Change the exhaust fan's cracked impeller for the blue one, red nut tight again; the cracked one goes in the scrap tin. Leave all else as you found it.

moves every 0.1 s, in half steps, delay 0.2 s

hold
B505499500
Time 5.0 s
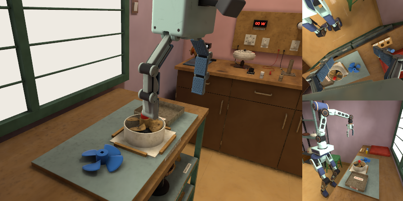C523 R513534340500600500436500423138e596452366

B516496500
B527493500
B529493500
B519495500
hold
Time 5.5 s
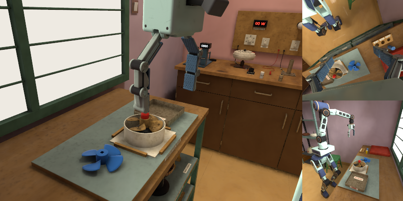C523 R507534348500600500436500423138e590452373

hold
hold
hold
hold
hold
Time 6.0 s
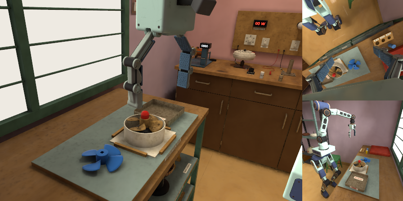C523 R507534349500600500436500423138e589452375

R499504512500510500460
R497508526500522500460
R494514547500542500460
R492522571500564500460
R490530594500584500460
R486534609500596500460
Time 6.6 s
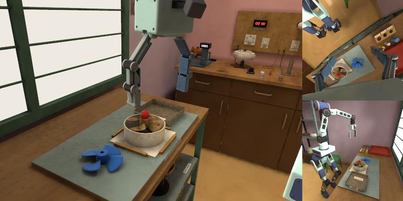C523 R506536356500600500420500440112e590452376

R486536612500600500465
R486536613500602500500
R488536613500602500500
R487536615501602502500
R486536613503602501500e475520535
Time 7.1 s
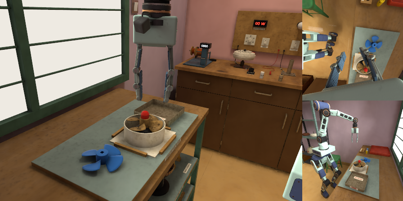C523 R502546386501600499404501529056e586454382

R486536613503604501500
R486538613500602500500
R486536613500602500500
R487536611502600499500
R489536601503594501500
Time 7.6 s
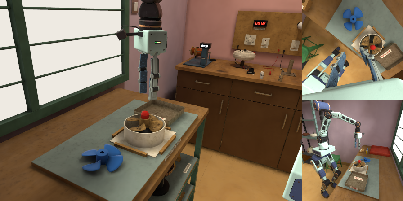C523 R498556417500600499470501595056e577462392

R492534575503574501500
R493532550503554501500e467522501
R494530538502544499500e452522470
R496536529502542499500e439526448
R496540520503538501500e438530441
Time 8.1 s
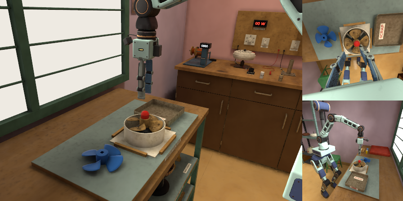C523 R496566439500600499541501591056e565470395

R498534514503528501500e453528454
R500524509503516501500e471518472
R502512504503508501500e488508484
hold
R500500500500500500500
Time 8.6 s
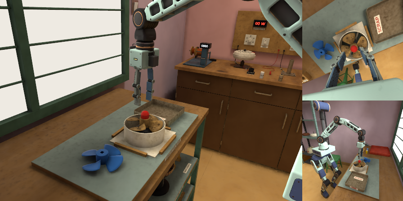C523 R495574443500600500563500577056e555476385

R500500500
hold
hold
R503514501500500500490e490506494
R504534500e483514488
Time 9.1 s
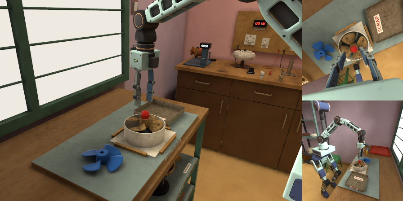C523 R495574443500600500564500577056e555476385

R506552499e481518494
R507558501
R505546502
R504532500
R502512499
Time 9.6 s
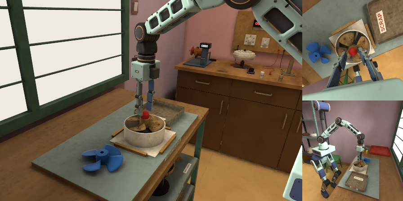C523 R497587443500600500564500577046e550480384

hold
hold
R500500500500502500474
hold
R500500500500500500500
hold
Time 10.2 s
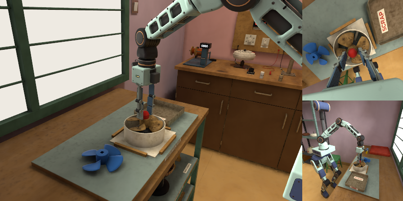C523 R497588443500600500564500577038e550481384

hold
hold
hold
hold
R500500500500486500500
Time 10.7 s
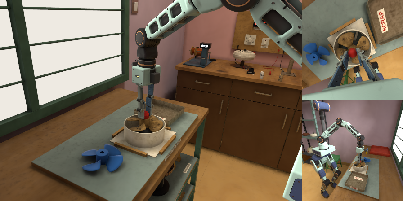C523 R497588443500600500564500577030e550481384

R500500500500472500500
R500500500500454500500
R500500500500440500500
R500500500500422500500
R500500500500406500500
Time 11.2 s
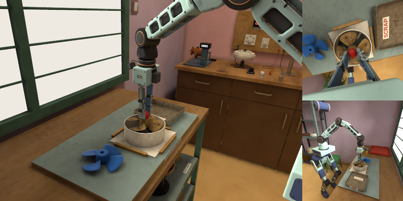C523 R497588443500600500537500593030e551480386

R500500500500398500500
R501500502500394500500
R501500502500390500500
R501500502500390500500
R501500502500392500500
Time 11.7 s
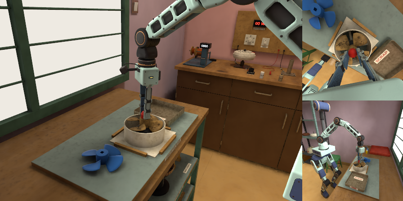C523 R497588443500600500444500583030e556478392

R501500502500392500500
R501500502500392500500
R501500502500390500500
R499500503500392500500
R499500503500392500500
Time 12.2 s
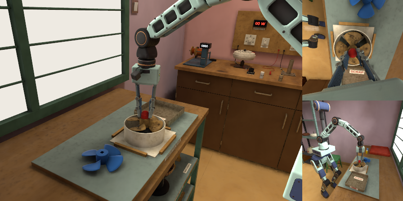C523 R497588443500600500400500495030e560476399

R499502503500392500500
R499502503500392500500
R498502501500392500500
R498502501500392500500
R498502501500392500500
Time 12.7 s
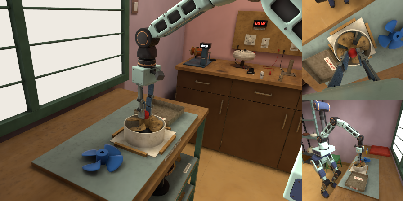C523 R497588443500600500453500412030e565477406

R498502501500392500500
R498502501500392500500
R498502501500392500500
R498502501500392500500
R498502501500392500500
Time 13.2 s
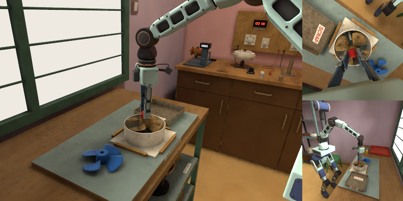C523 R497588443500600500551500414030e569478413

R500502500500392500500
R500502500500392500500e520514532
R500502500500390500500
R500502500498392501500
R500502500500394500500
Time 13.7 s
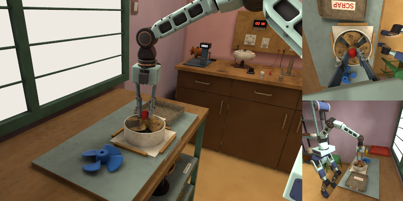C523 R497588443500600500600500500030e574481420

R500502500500390500500
R500502500500396500500
R500502500500404500500
R500502500500424500500
R500502500500448500500
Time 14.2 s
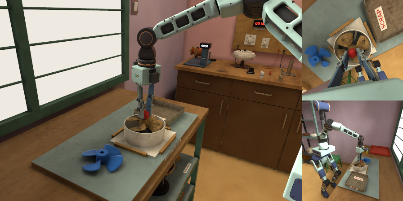C523 R497588443500600500556500583030e577486427

R500502500500474500500
hold
hold
R500502500500518500512
R500502500500540500500
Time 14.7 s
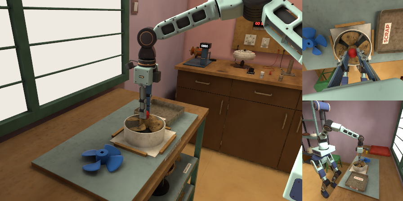C523 R497588443500600500534500594030e578487428

R500502500500564500500
R500500500500584500500
R499500498500598500500
R499500498500604500500
R500498500500604500500
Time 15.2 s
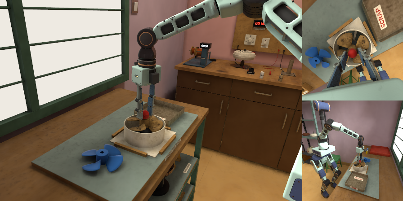C523 R497588443500600500584500554042e576484424

R500498500500606500500
R500500500500604500500
R500500500500604500500
R500500500500604500500
R500500500500604500500
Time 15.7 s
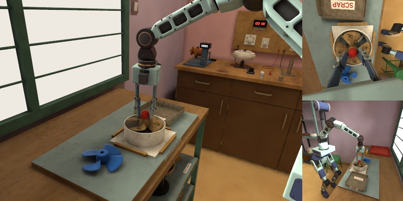C523 R497588443500600500591500459042e572479417

R500500500500606500500e489494481
R500500500500606500500
R500500500500604500500
R500500500500604500500
R500500500500604500500
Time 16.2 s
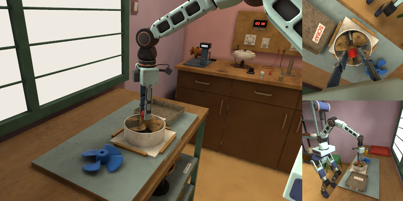C523 R497588443500600500515500401042e568477411

R500500500500604500500
R498500501500604500500
R500500500500604500500
R500500500500606500500
R500498500500604500500
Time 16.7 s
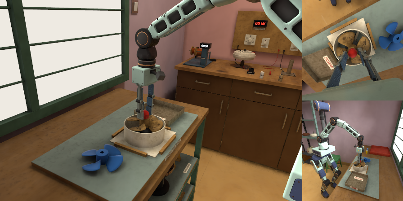C523 R497588443500600500425500434042e563477404

R500500500500606500500
R500500500500604500500
R500500500500606500500
R500500500500606500500
R500500500500604500500
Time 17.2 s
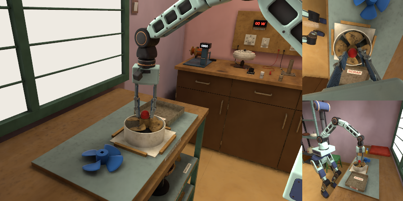C523 R497588443500600500404500528042e559477397

R500500500500604500500
R500500500500606500500
R500502500500604500500
R500502500500604500500
R500500500500604500500
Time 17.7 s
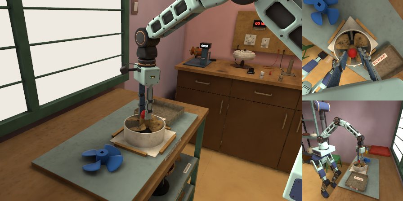C523 R497588443500600499471501596042e554478391

R500500500502600499500
R502500499502592499500
R502500499500572500500
R500500500500546500483
R500500500500508500500
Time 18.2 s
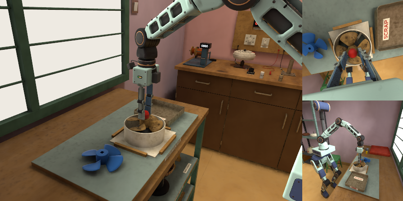C523 R497588443500600500555500584042e550481384

R500500500500470500500
R501500502500438500500
R500500500500414500500
R500500500500402500500
R500500500500396500492
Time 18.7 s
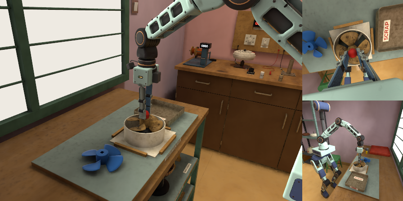C523 R497588443500600500524500597031e552479387

R500500500500396500500
R500500500500394500500
R501500502500394500500
R501500502500396500500
R501500502500394500500
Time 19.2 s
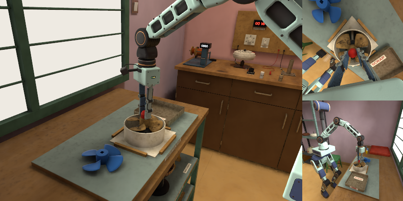C523 R497588443500600500432500573030e556477393

R500500500500394500500
R500500500500394500500
R498500501500396500500
R499500503500394500500
R499500503500394500500
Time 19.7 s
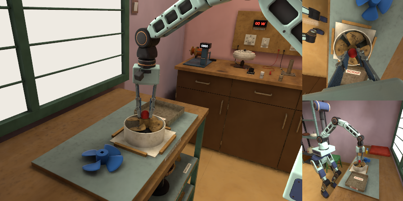C523 R497588443500600500402500483030e561476400

R498500501500394500500
R498500501500396500500
R498500501500396500500
R498500501500394500500
R498500501500394500500e519506531
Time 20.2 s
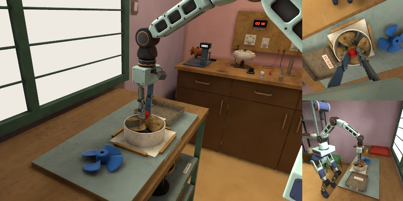C523 R497588443500600500462500408030e565477406

R498500501500394500500
R498500501500396500500
R498500501500396500500
R500500500500394500500
R500500500501396502500
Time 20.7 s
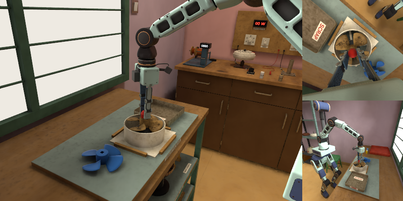C523 R497588443500600500557500418030e570479414

R500500500501396502500
R500500500500396500500
R500500500500394500500
R500500500501394502500
R500500500500394500500
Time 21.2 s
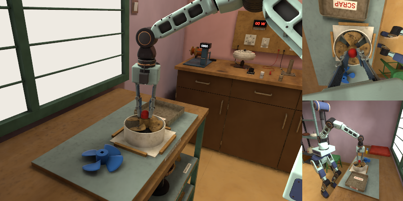C523 R497588443500600500600500503030e574481420

R500500500500396500500
R500500500498400501500
R500500500500408500500
R500500500500426500500
R500500500498450501500
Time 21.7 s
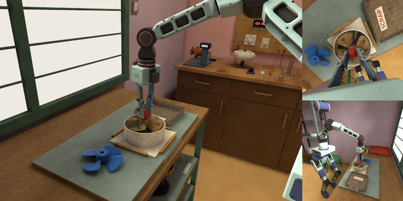C523 R497588443500600500555500583030e577485426

R500500500500476500500
R500500500500492500500
hold
hold
R500500500500518500511
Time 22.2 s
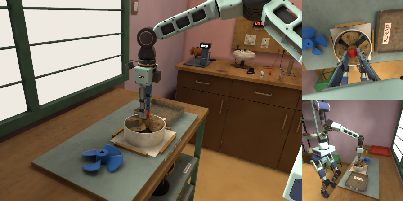C523 R497588443500600500534500594030e578486428

R500500500500540500500
R500500500500564500500e496492491
R500500500500584500500
R500500500500598500500
R497500499500604500500
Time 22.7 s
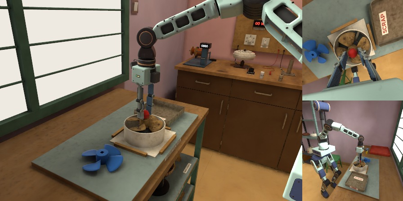C523 R497588443500600500572500569042e576485426

R500498500500604500500
R500500500500604500500
R500500500500604500500
R500500500500606500500
R500500500500604500500
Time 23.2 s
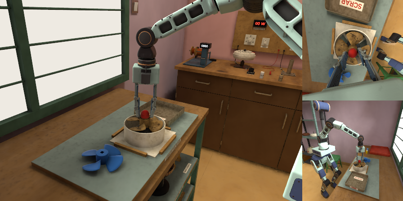C523 R497588443500600500598500478042e573480419

R500500500500606500500
R500500500500606500500
R500500500500604500500
R500500500500606500500
R500500500500604500500
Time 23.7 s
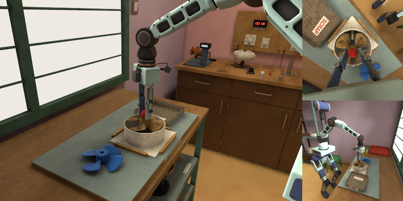C523 R497588443500600500534500406042e568478412

R500500500500604500500
R500500500500606500500
R500500500500604500500
R500498500500604500500
R500500500500604500500
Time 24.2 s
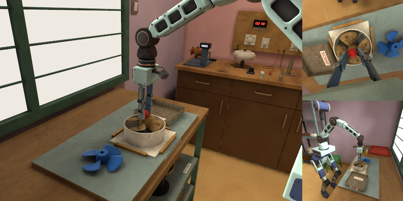C523 R497588443500600500439500421042e564476405

R500500500500604500500
R500500500500604500500
R500500500500604500500
R500500500500606500500e488502484
R500500500500606500500
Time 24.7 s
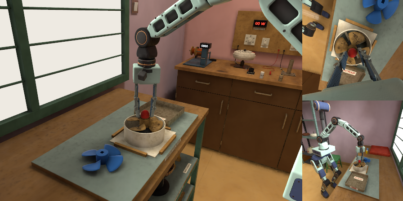C523 R497588443500600500400500507042e560476398

R500500500500606500500
R500500500500604500500
R500500500500604500500
R500500500500604500500
R500502500500604500500
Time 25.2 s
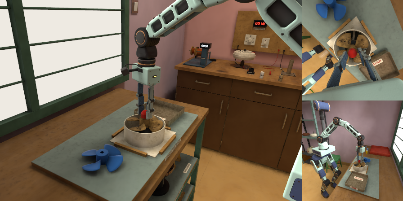C523 R497588443500600500453500588042e556477392

R500500500500606500500
R500500500500600500500
R500500500500592500500
R500500500500574500500
R500500500500548500483
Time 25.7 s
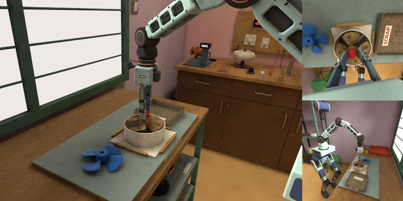C523 R497588443500600500544500590042e551480386

R500500500500508500500
R500500500502470499500
R500500500500436500500
R500500500500414500500
R501500502500402500492
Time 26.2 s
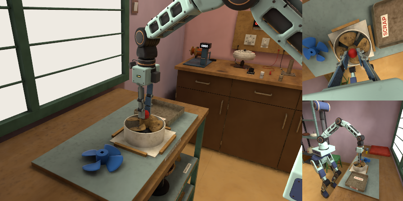C523 R497588443500600500541500591031e551480386

R501500502500396500500
R501500502500396500500
R501500502500396500500
R501500502500394500500
R501500502500394500500
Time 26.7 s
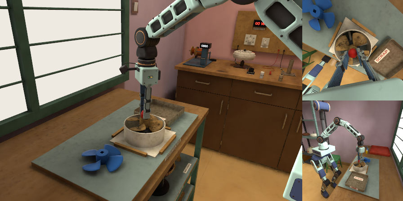C523 R497588443500600500448500585030e556477392

R501500502500394500500
R499500503500394500500
R499500503500394500500
R499500503500396500500
R499500503500396500500
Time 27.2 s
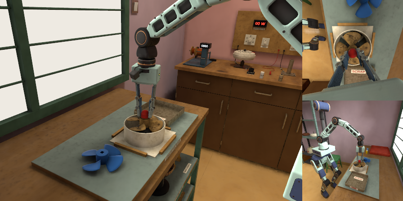C523 R497588443500600500400500502030e560476399

R499500503500394500500
R499500503500394500500
R499500503500394500500
R498500501500394500500
R498500501501394502500
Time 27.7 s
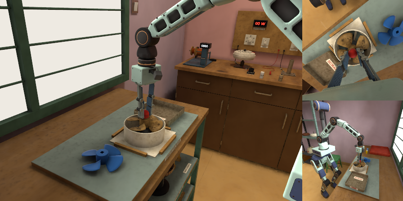C523 R497588443500600500444500417030e564476405

R498500501501396502500
R498500501500396500500
R498500501500396500500
R498500501501394502500
R497500499501394502500
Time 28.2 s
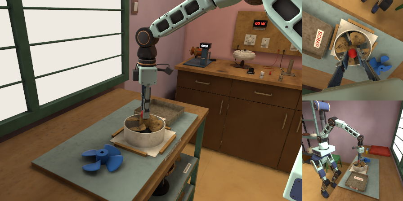C523 R497588443500600500539500408030e569478412

R497500499500394500500
R497500499500396500500
R499500498501394502500
R499500498500394500500e519516531
R499500498500394500500
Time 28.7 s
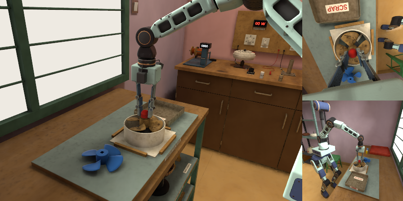C523 R497587443500600500599500483030e573480418

R499500498498394501500
R499500498498394501500
R500500500498398501500
R500500500500406500500
R500500500500428500500
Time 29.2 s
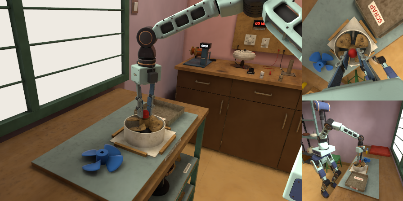C523 R497587443500600500568500573030e577485426

R500500500498452501500
R500500500500474500500
hold
hold
R500500500500518500511
